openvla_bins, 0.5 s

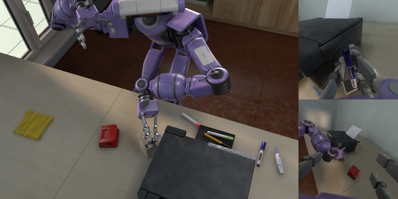R -222 -271 1301, 46 82 -34, -88 38 -28, 128. L 13 169 1268, 15 93 -34, -98 10 -16, 18. Camera 1211, -7 -62 -78

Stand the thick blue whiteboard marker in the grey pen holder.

128 128 128 128 128 128 255 128 129 129 128 128 128 56
